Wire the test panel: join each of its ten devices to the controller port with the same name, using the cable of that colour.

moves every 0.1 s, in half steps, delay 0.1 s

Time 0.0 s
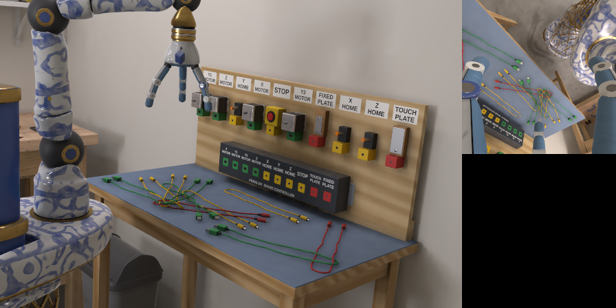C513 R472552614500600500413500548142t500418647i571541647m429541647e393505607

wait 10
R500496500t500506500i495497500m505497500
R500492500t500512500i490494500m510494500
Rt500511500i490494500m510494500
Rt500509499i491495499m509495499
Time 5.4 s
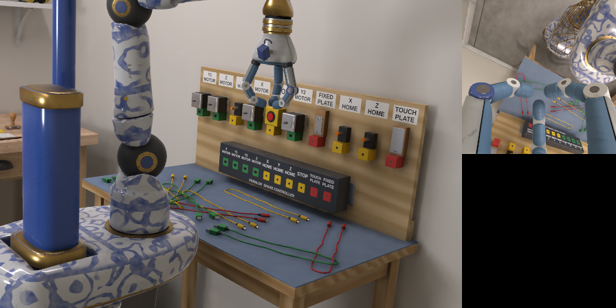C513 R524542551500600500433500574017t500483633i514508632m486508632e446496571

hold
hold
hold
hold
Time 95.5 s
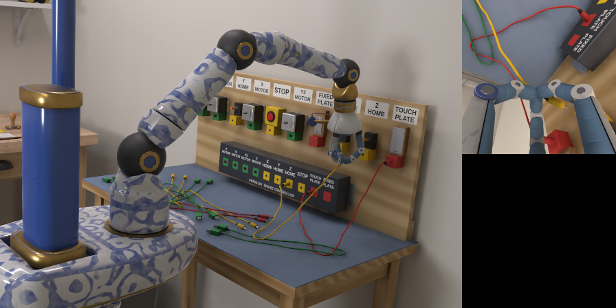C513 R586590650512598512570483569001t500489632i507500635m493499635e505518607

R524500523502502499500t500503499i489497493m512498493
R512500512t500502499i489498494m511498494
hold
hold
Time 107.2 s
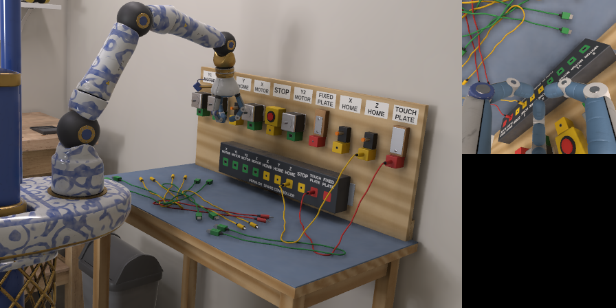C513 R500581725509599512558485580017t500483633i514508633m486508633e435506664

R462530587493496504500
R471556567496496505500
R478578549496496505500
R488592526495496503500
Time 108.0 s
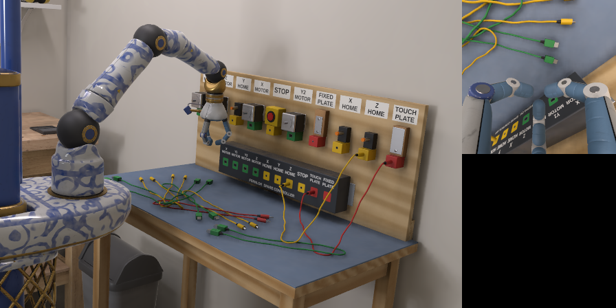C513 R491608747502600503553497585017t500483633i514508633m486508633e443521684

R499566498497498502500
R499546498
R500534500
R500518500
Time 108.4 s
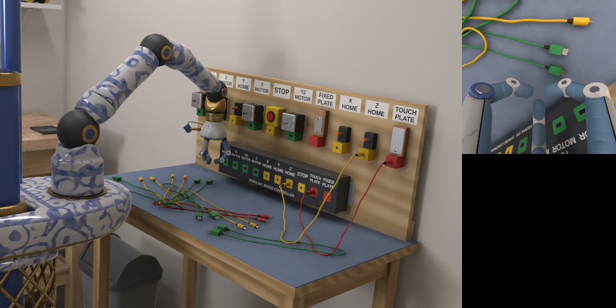C513 R491623747499600500552500586017t500483633i514508633m486508633e446527688

hold
hold
R500498500500484500500
R498498501500468500500
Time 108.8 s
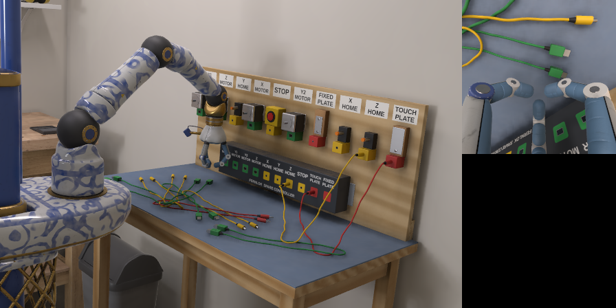C513 R491626747500600500552500586017t500483633i514508633m486508633e447528688

R497500502500458500500
R497500502500452500500
R498500501500446500500
R498500501500440500500
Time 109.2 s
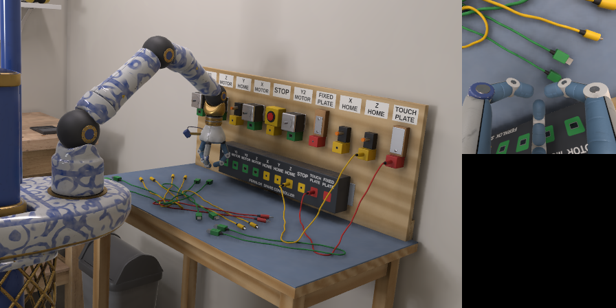C513 R490626747500600500525500597017t500483633i514508633m486508633e448528687

R497500502500436500500
R497498502500434500500
R497498502500432500500
R498500501500432500500
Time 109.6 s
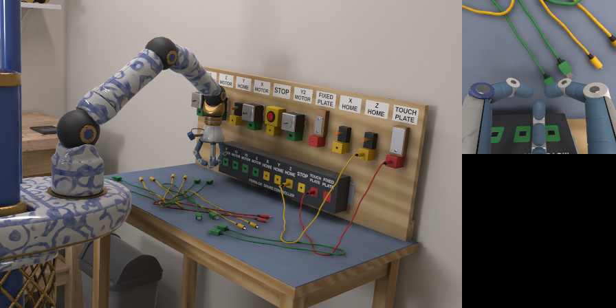C513 R490626747500600500484500599017t500483633i514508633m486508633e450528686

R497500502500430500500
R497498502501430502500
R496498500501432502500
R498500501500436500500
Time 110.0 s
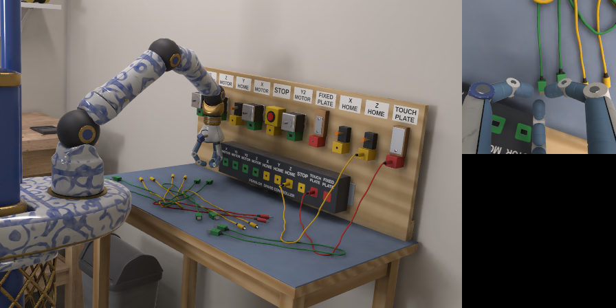C513 R489626748500600500432500574017t500483633i514508633m486508633e453529684

R497500502500440500500
R497500502500444500500
R497500502500450500500
R495500503500458500500
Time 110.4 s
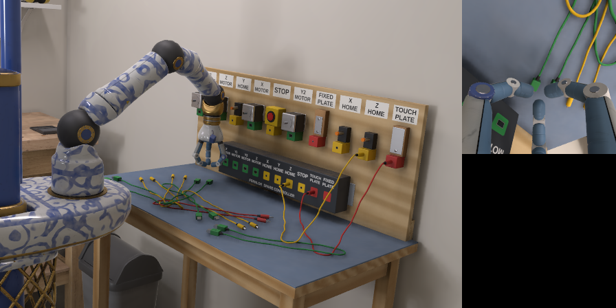C513 R489626748500600499407500536017t500483633i514508633m486508633e456530682

R493500504500472500500
R491500505500484500500
R493498504500492500500
R497498502
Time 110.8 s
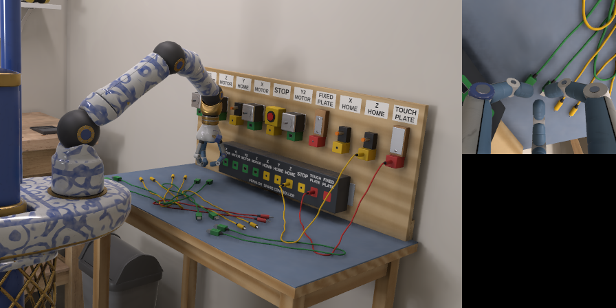C513 R487626749500600499401500513017t500483633i514508633m486508633e456531682

hold
hold
hold
R499510498500504500500t500502500i498499500m502499500
R501522497500508500500t500504498i495497497m506497497
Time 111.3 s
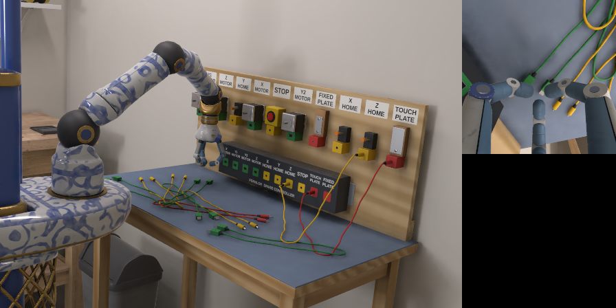C513 R487626749500600499401500512017t500483633i514508633m486508633e456531682

R500534496500510500500t500502500i499499500m502499500
R500542496502512499500t500504498i494496496m507496496
R501546494500512500500t500499501i501501501m498501501
R500546496500510500500t500499501m498501501
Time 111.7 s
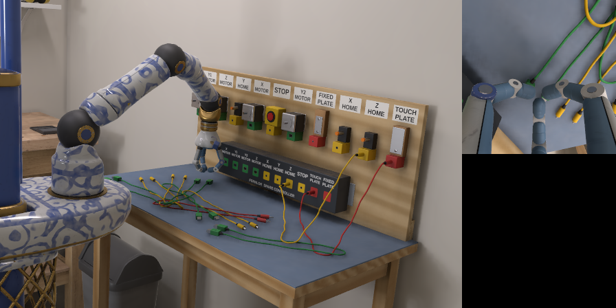C513 R487632749500600500402500519010t500486632i511506632m489506632e457533683

R501544497i503502502
R501538497
R499528498
R500518500
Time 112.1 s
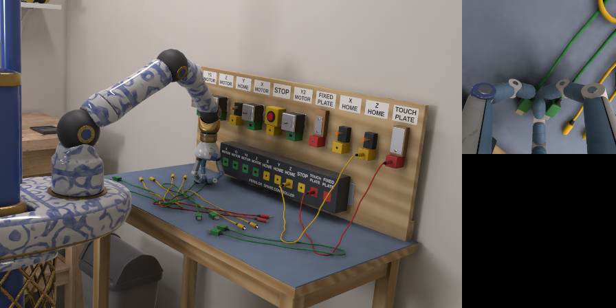C513 R487641748500600499403500524012t500486633i512507632m488507632e459537685

R500508500
R500502500500502500500
hold
hold
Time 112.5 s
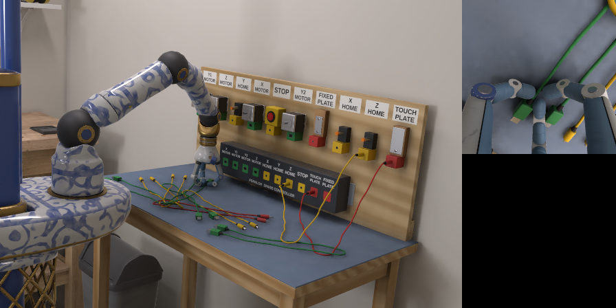C513 R487644748500600500403500524012t500486632i512507632m488507632e459538686

R499504498
R500508500m499500501
hold
hold
Rt500502501i498499501m501499501
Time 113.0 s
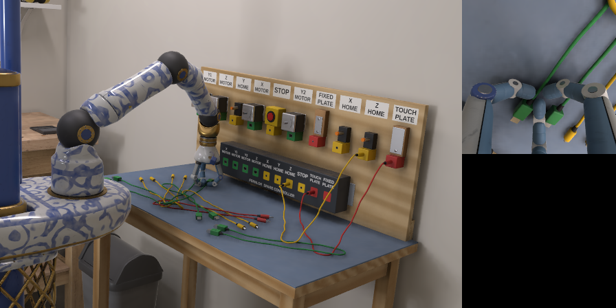C513 R487644748500600500403500524012t500486632i512507632m488507632e459538686

Rt500504501i496498501m503498501
hold
Rt500504501i496498501m504498501
Rt500504500i496497500m504497500
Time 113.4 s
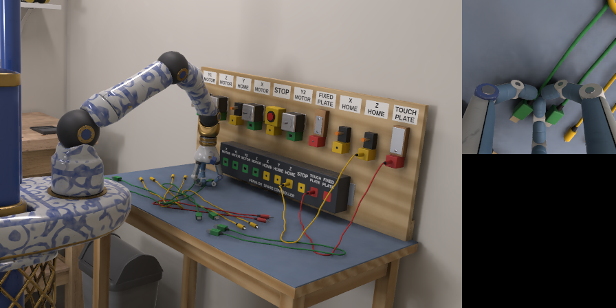C513 R487644748500600500403500524006t500489633i510506633m491506633e459538686

R499508498t500505500i496497500m500499500
Rt500501499i499499499m501499499
Rt500503498i495497497m505497497
Rt500506496i492495494m508494494
Rt500507495i490494493m510493493
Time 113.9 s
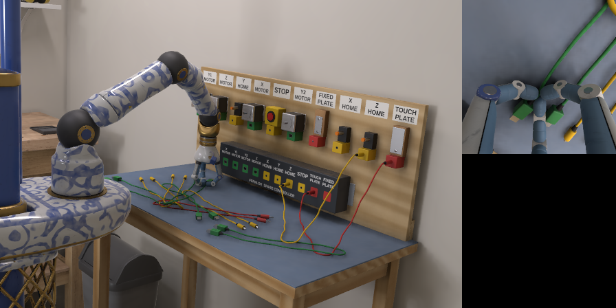C513 R487644748500600500403500524005t500490632i509506632m492506632e459538686

Rt500507496
hold
hold
R502498499
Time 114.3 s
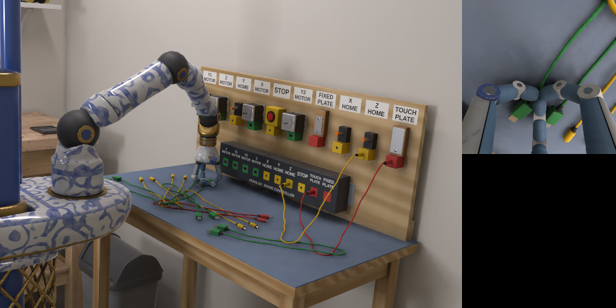C513 R487644748500600500403500524002t500491632i509505632m494505631e459538686

R500490500
R499482498t500505497i492495495m506495495
R495478496t500503498i495497496m504497497
R493472493t500503499i496498497m503497498
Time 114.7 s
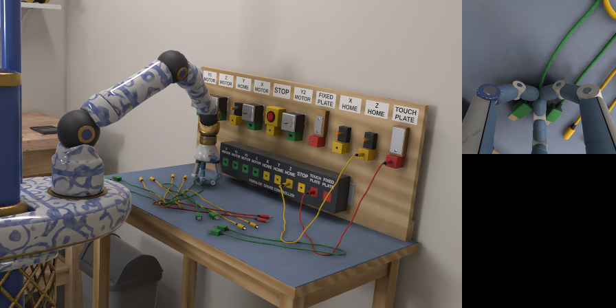C513 R487642748500600499403500524002t500491632i508505632m494505632e459537685

R489466490
R485462488
R487460487
R491464489
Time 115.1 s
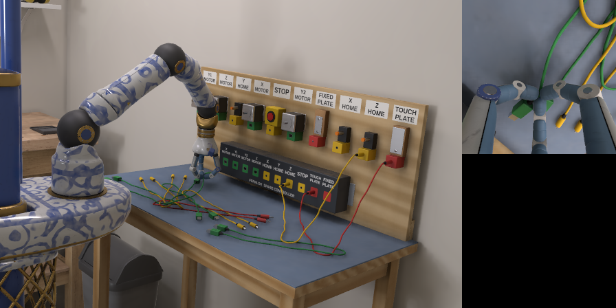C513 R484636746500600500403500524002t500491632i509505633m494505632e456531682

R494470494
R496484498
hold
hold
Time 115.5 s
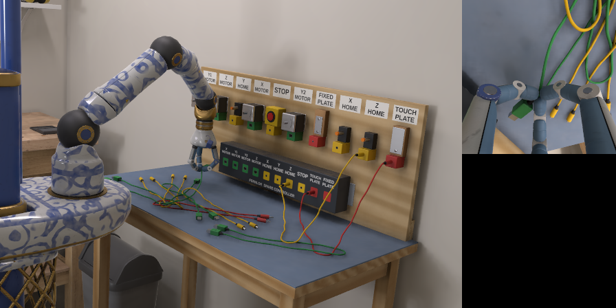C513 R483629744500600500403500524002t500491632i509505633m494505632e454527680

hold
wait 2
R501500502
hold
hold
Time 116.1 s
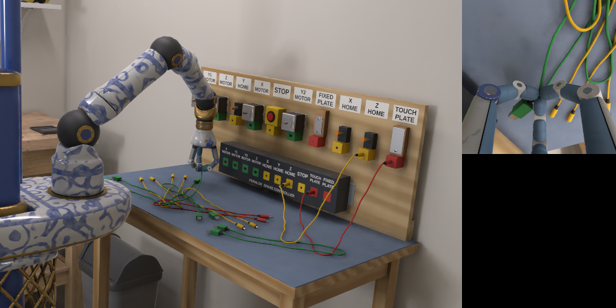C513 R483630745500600500403500524002t500491632i509505633m494505632e455527680

hold
R498488497503506498500
R497474495507514496500
R499462494507522493500
R502462496507524493500
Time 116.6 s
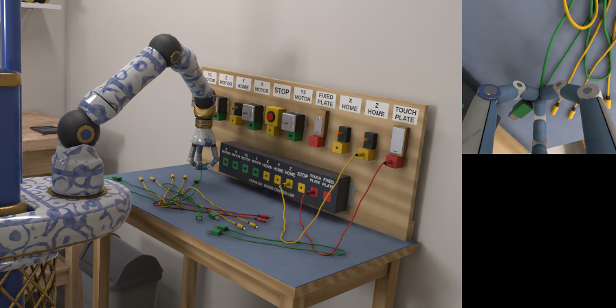C513 R483627744502600502404501529002t500491632i509505633m494505632e453525678

R517488513506522494500
R534514528506518494500
R540526534504512495500
R534524528i495497497
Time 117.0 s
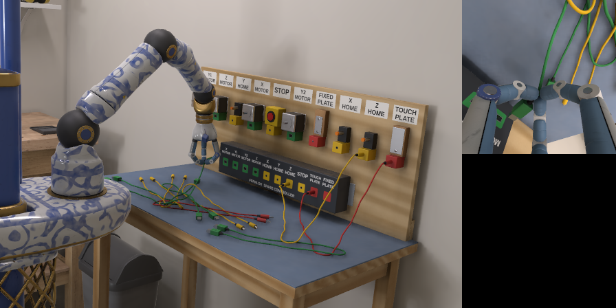C513 R486624747507600506410504544002t500491633i509505633m494505632e451523679

R524518523t500504497i494496496m504496496
R518512517t500504498i495497497m503497497
R510506508t500503498
hold
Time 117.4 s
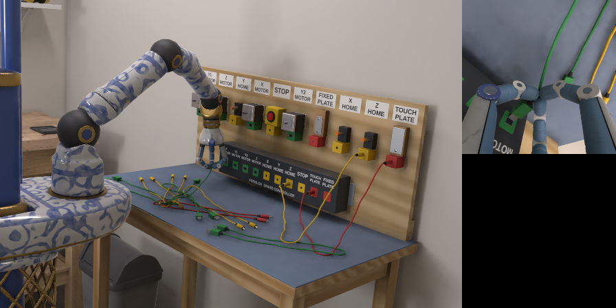C513 R492628752508599506411504546002t500491632i509505633m494505632e454530683

hold
hold
R498498504
R496496509
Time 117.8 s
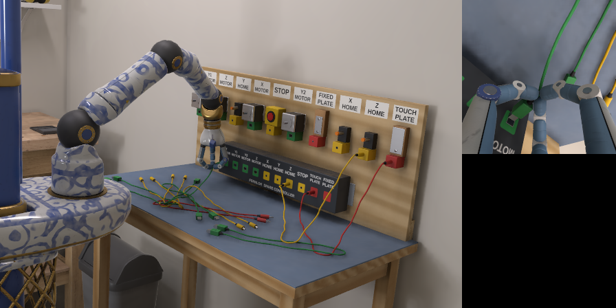C513 R493629752508599507411504546002t500491633i509505633m494505632e454530683

R499498510
R504498510
R504500507
R503502505
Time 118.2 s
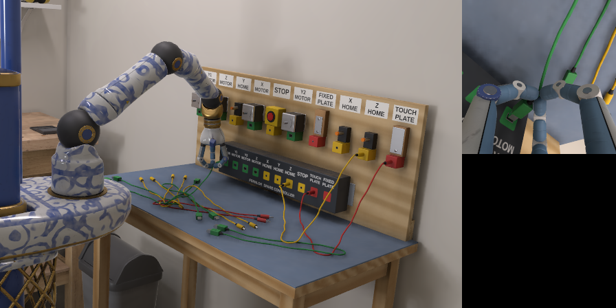C513 R493628754508599507411504546002t500491633i509505633m494505632e454531685

R503502505
R505502504
R505502504
R505498504
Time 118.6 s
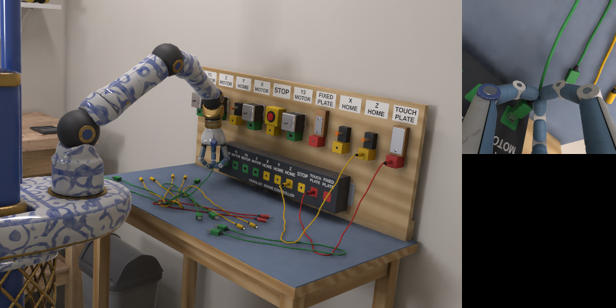C513 R493629755508599507411504546002t500491633i509505633m494505632e455533686

R502494503502498496500
R502492503503494493500
R502492503505492492500t500504498i494497496m504496497
R503492505505492492500t500505497i493496495m505496496
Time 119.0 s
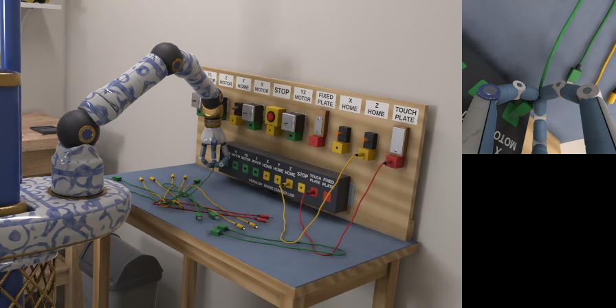C513 R494628756511599508410506544002t500491632i509505633m494505632e454532685

R502490503505494492500m506495496
R500490504505494492500t500506496i492495494m506494495
R502494503503496493500i491495493m507494494
Rt500507496i490494493m508493494
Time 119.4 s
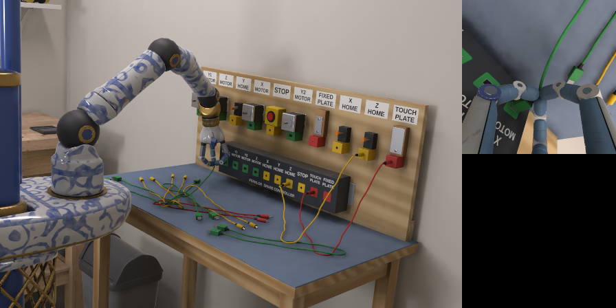C513 R494626756516598512409510540002t500491632i508505633m494506632e453529684

hold
hold
R504500507t500512491i483490485m515489486
R509500511t500520483i475485472m524484473
R512500512t500523479i471484465m527482466
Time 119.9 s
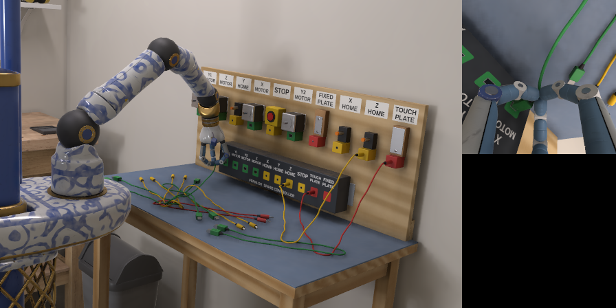C513 R494626757516598512409510540000t500492632i507504633m495506632e452529684

R512500512i472484465
R513500513i473486467m525481468
R515500517t500521481
R517504520
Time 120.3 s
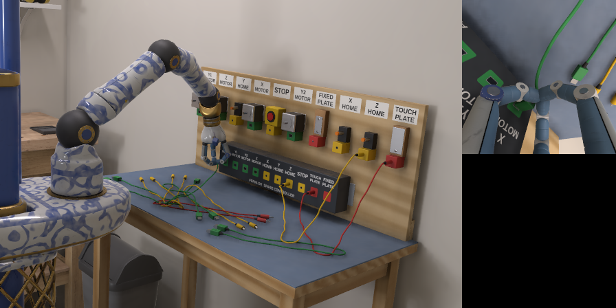C513 R495626758516598512409510540000t500495630i506502631m498508630e453530685

R521506522
R521502522i472485467m524479468
R516498523t500519482i473485470m522479471
R518496522t500517485i475487474m519480475
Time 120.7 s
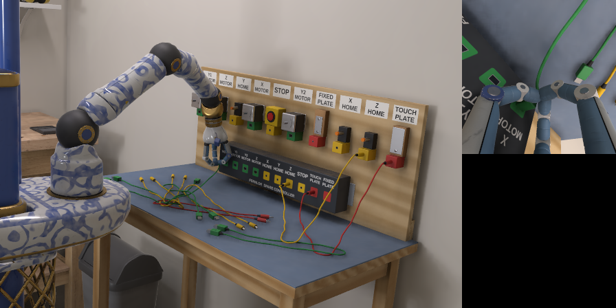C513 R497627759516598512409510540000t500495630i507503631m500509630e454532686

R520494521t500515487i476488478m516481478
R522494520t500513490i479490482m513482483
R522496520t500511491i481492485m510483486
R519498523t500509493i484493488m507484489
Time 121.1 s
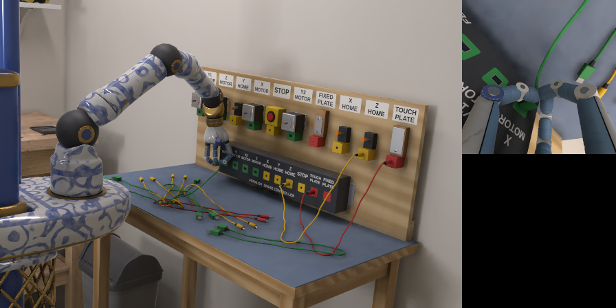C513 R498627759516598511409510540000t500495631i508502631m502511631e454533687

R516500523t500507496i487495492m503486493
R512500519t500504498i490497495m500487496
R505498511t500502500i493499498m497489499
R500498507t500502499
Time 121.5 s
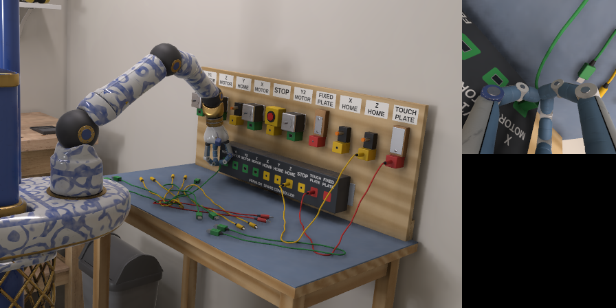C513 R498627759516598512409511540001t500495631i508502632m503511631e454533687

R498498504
R498500504t500503498i492499496
hold
R500500504
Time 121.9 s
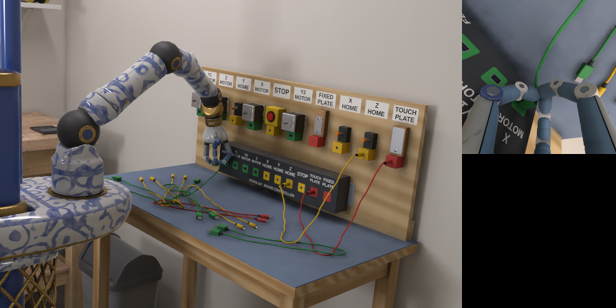C513 R497626759517598512409511540001t500493633i509501633m501509632e453531686

hold
hold
R492500495
R484500489
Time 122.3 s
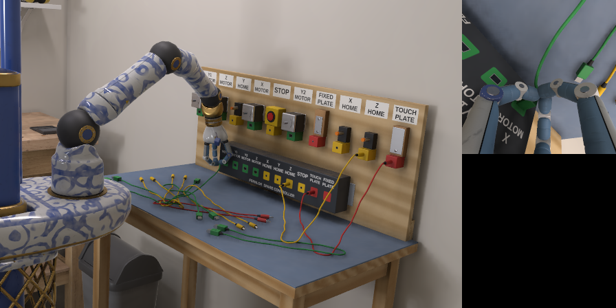C513 R497626759517598512409511540000t500493633i509501633m501509632e453531686

R486500490
hold
Rt500506496i491499495m502494496
Ri490498494
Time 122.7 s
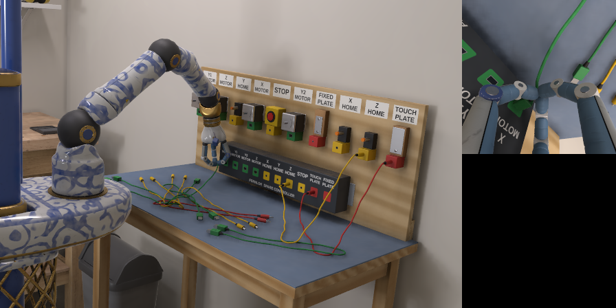C513 R496626758517598512409511540000t500492634i509501634m499505632e452529685

R496500498t500507495i489498493m503494495
R503500505t500508495m504493495
R512500512t500508494i488497492m505493494
R515500517t500507495i489498493m503493495
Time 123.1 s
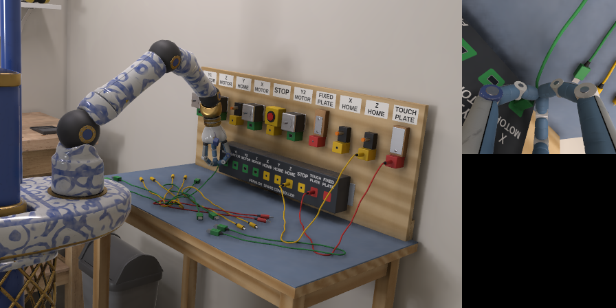C513 R496626758516598512409510540000t500492634i509501634m499506632e453530685

R518498517t500505497i492499496m501494498
R516500514t500505497i492499496
R512502512
R503502505
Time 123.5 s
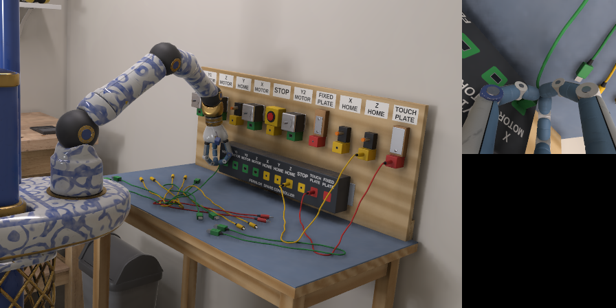C513 R497626759516598512409510540002t500493634i511502634m501509631e454532686

R496502498
R496502498
R497502499
hold
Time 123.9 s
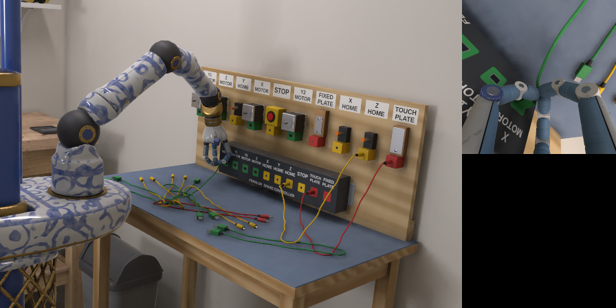C513 R497626759517598512409511540001t500493634i510502634m500508631e453531685

hold
Ri491498495m500494498
Rt500501497i494500496m497496499
Rt500496499i500503498m491499501
Rt500492499i504506499m487502502
Rt500492500i505506499m487502502
Rt500494500i504505500m489501502
Rt500498500i502502500m496500501
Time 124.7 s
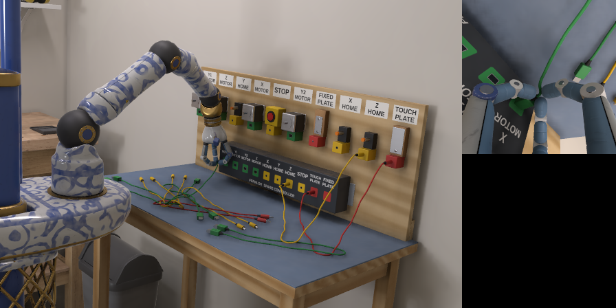C513 R496626759517598512409510540012t500486633i513507633m489508632e453531686

Rm498499500
hold
hold
Rm498499500
hold
hold
Rm498498501
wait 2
R494488494
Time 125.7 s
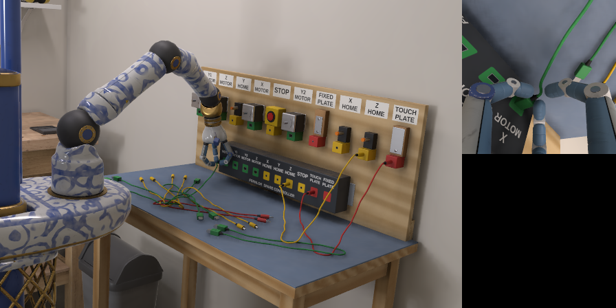C513 R496626759517598512409511540018t500483633i515509633m486509633e453531686

R487474487
R476462477
R468454471m501501500
R463458467498510501500
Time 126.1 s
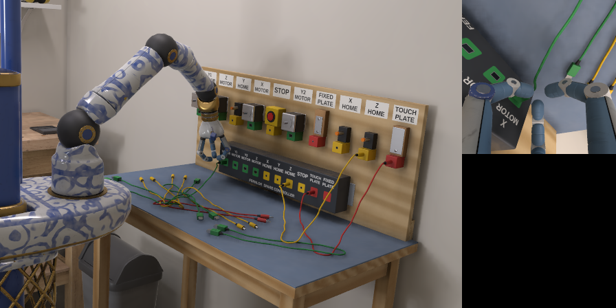C513 R493620756517598513409511540018t500483633i515509633m484507633e451526682

R465466465498520501500
R471478464499530503500
R476486461498538504500
R482492455498544504500
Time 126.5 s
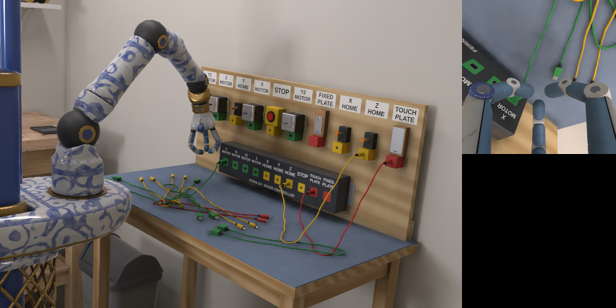C513 R486614748518598510417510555018t500483633i515509633m485508633e444517677

R488496454498548504500
R494498452498552504500
R497500453498554504500
R499500453499558503500
